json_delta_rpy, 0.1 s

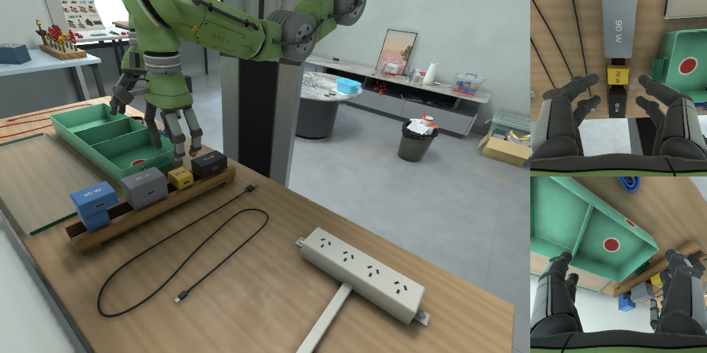R 295 -183 133, 28 6 -96, -19 98 0, 126, tips 18 -74 147, 18 74 147, -18 74 147, -18 -74 147. L 421 -25 132, 1 0 -100, -47 -88 0, 55, tips 18 35 147, 18 -36 146, -18 -36 146, -18 36 146. Base. Camera 855 276 416, -80 -20 -57, -28 96 6

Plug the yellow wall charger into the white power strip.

{"left": {"position": {"x": 0.1, "y": 0.6, "z": -6.4}, "grip": 0.44}}
